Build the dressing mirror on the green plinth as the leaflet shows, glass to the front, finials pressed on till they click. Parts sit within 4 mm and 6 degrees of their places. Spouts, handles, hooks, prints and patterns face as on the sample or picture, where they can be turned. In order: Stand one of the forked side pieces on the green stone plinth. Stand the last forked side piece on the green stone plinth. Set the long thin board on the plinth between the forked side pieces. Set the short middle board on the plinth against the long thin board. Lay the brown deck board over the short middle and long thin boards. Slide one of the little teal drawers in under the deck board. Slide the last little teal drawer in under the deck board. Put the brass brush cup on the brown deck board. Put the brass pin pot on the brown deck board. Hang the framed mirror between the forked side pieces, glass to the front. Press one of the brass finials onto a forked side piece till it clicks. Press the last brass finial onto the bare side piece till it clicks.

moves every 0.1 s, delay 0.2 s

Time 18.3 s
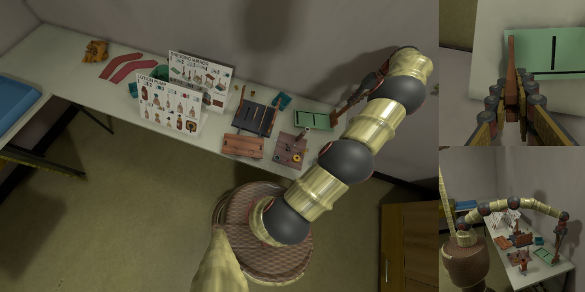C567 R680691396499600499401499515011e612591322 E502567

hold
hold
R499490498
R499478498
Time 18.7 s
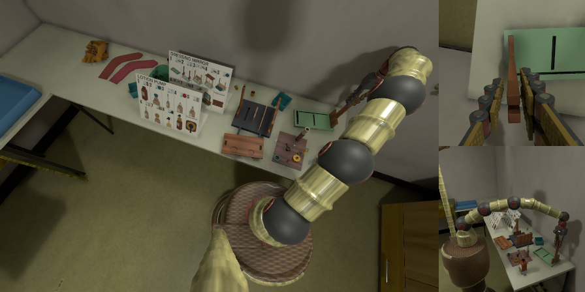C567 R680692396499600499401499515023e612592322 E502567

R499464499
R498456498
R495451499
R490446500
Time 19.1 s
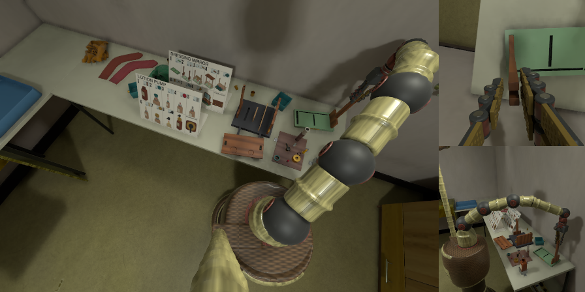C567 R680682396499600499401499515023e611588321 E502567

R478451501500501500507
R463459503500502500500
R450473505500502500500
R444484506500502500500
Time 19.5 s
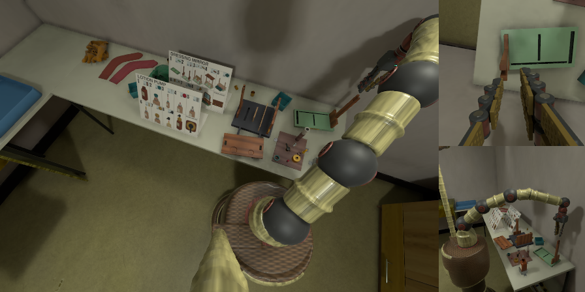C567 R674662397500600500401500516023e606578318 E502567

R442495506499502501500
R443499506499503501500
R443502506
R442502505500502500500
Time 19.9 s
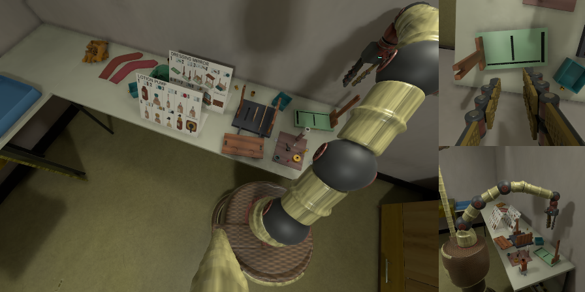C567 R651657400500600499402500519030e594565316 E502567

R442501505500503500500
R442501506500503501500
R443502506500502501500
R443503506500502501500
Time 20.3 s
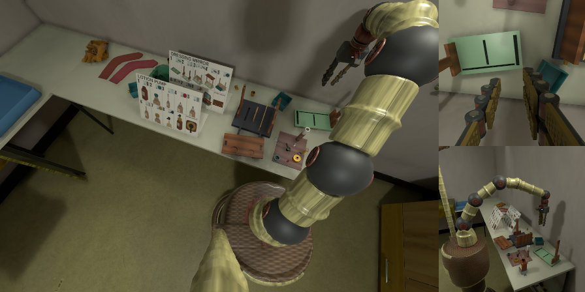C567 R627658403500600499403500523030e581557315 E502567

R442502506501502501500
R442501506501503501500
R442502505500503501500
R443502506500502500500
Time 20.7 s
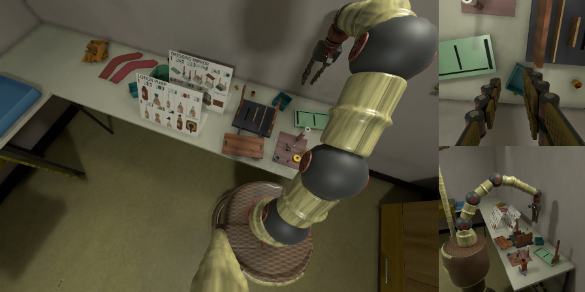C567 R604660406499600500403500526030e570553314 E502567

R443502506500502500500
R442502506500502501500
R443503505500503501500
R444502506500503501500
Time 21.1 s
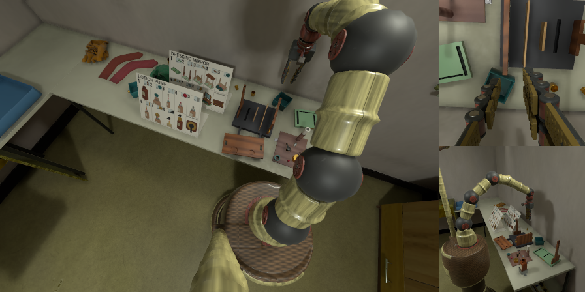C567 R580661409500600500404500530030e560551314 E502567

R444502506500502501500
R443503506500502501500
R444506506500502501500
R445508506500502501500
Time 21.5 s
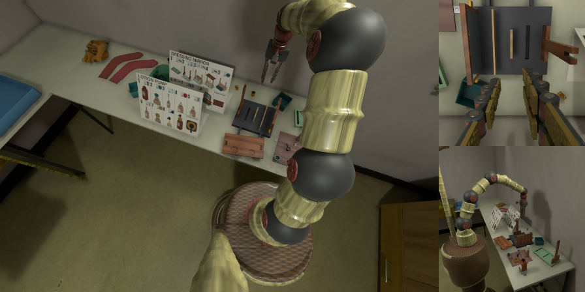C567 R556663413500600499406500533030e551551316 E502567

R454512504501502501500
R468515503501502501500
R484514500
R495506500
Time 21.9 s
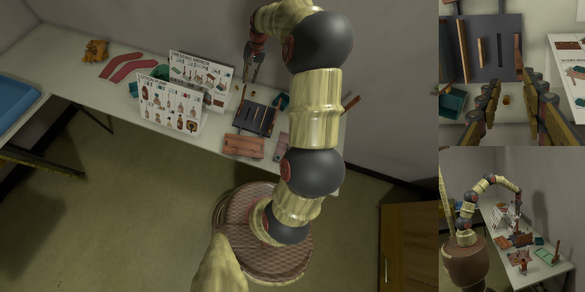C567 R536667415500600499407500536030e541554319 E502567

R501499499
hold
hold
hold
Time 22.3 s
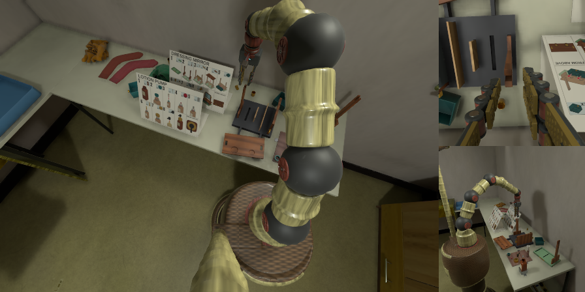C567 R531671416499600499407499537030e539556321 E502567

hold
R503499499
hold
hold
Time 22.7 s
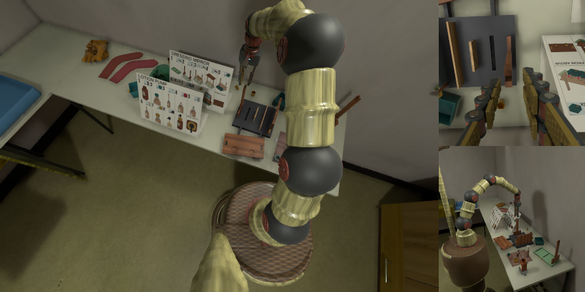C567 R531671416499600499407499536030e539556321 E502567

hold
hold
R502507499
R503516498
R503524498
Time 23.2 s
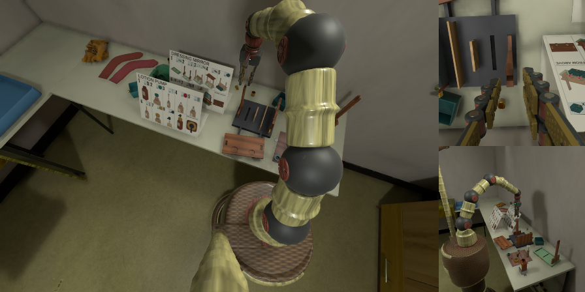C567 R532671416499600500407499536030e540556321 E502567

R502526499
R501528499
R501526498
R501523498
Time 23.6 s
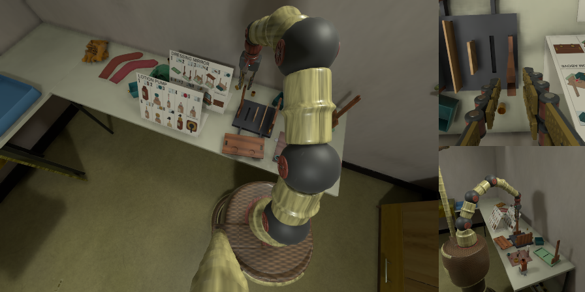C567 R532681416499600499407499537030e540559324 E502567

R501518498
R501509499
hold
hold
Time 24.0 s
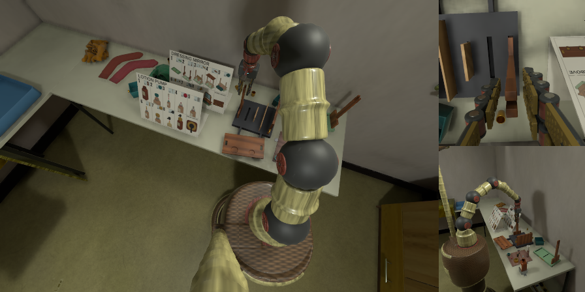C567 R533691415499600499407499537030e540564327 E502567

R501498498500500500470
hold
hold
hold
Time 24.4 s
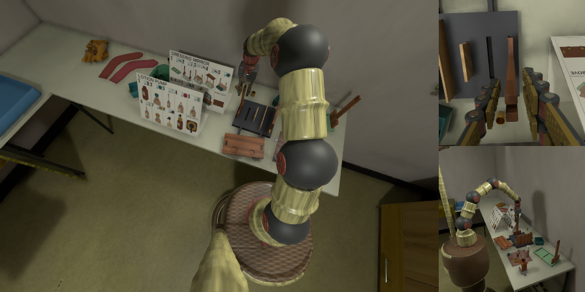C567 R533692415499600499407499537030e539564328 E502567

hold
hold
hold
hold
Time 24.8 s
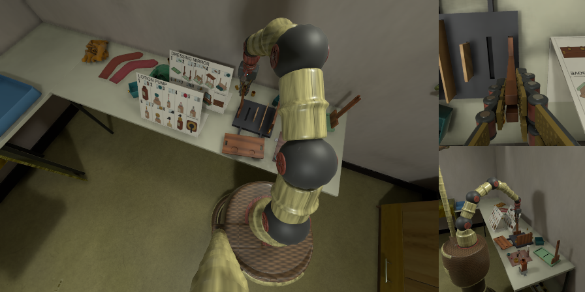C567 R533692415499600499407499537012e539564328 E502567

hold
hold
R501497499
R501492499
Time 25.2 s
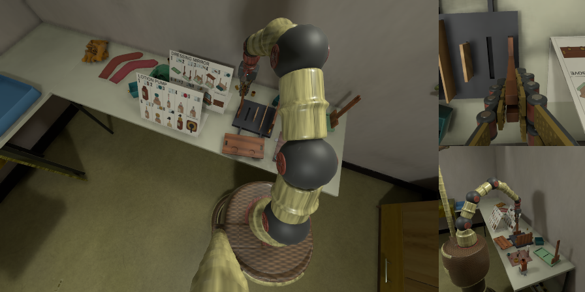C567 R533692415499600499407499537011e539564328 E502567

R501486499
R501479499
R501475499
R501482499
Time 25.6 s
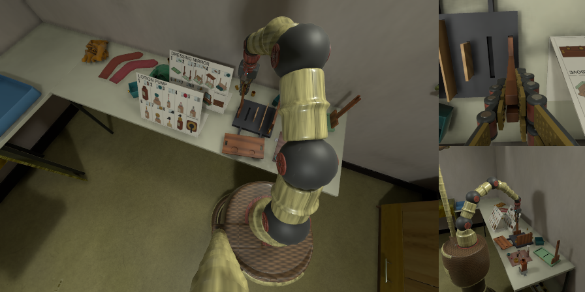C567 R533691415499600499407499537011e539563327 E502567

R501493498
R501499498500500500500
hold
R501496499
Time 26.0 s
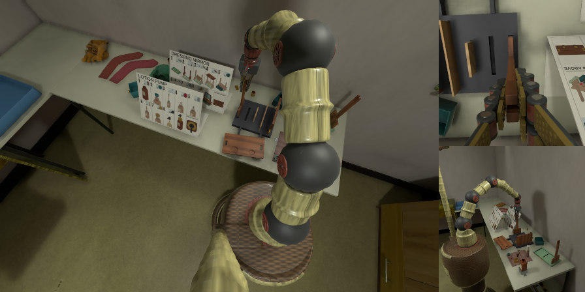C567 R532684416499600499407499537011e540561325 E502567

R502485499
R504471498
R510456498
R518450496500499500500
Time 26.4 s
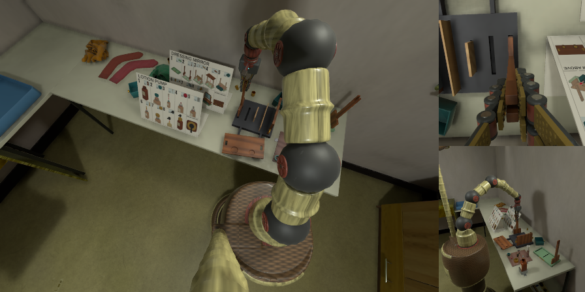C567 R533682415499600499407499536011e540560324 E502567

R528451496500498500500
R537458495500497500500
R546466495500497500500
R551474493500497500500
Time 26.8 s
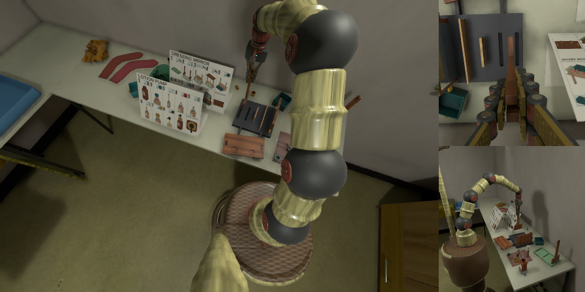C567 R539663415499600500406499535011e543552317 E502567

R554481493500497500500
R555485492500497499500
R555488492500497499500
R555488492500496499500
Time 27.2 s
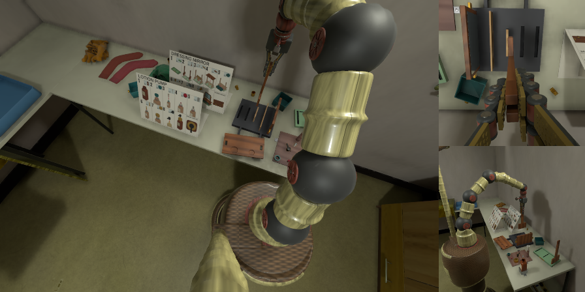C567 R559652412498600500405498531011e551548313 E502567

R556488492500496499500
R555488492500496499500
R555488492500497500500
R555488492500497500500
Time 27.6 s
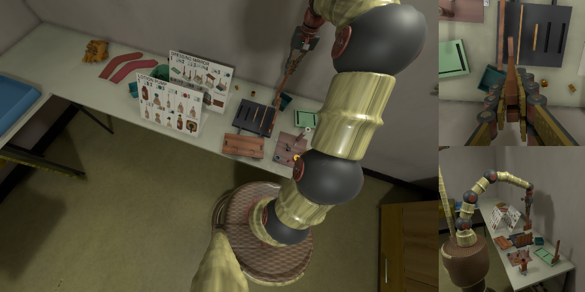C567 R583648409499600500403499526011e560547311 E502567

R555492492500497499500
R554499492500496499500
R550511493500497499500
R545524494500497499500
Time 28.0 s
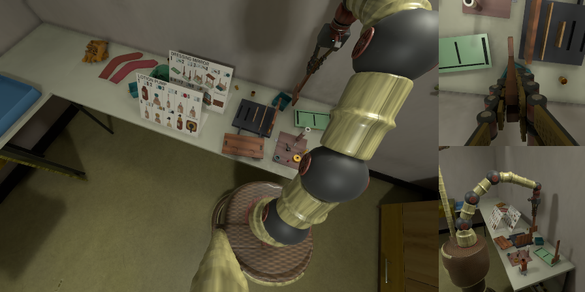C567 R606644406498600500402498521011e569549311 E502567

R532538495
R520547496500499499500
R507552497500499499500
R501552498
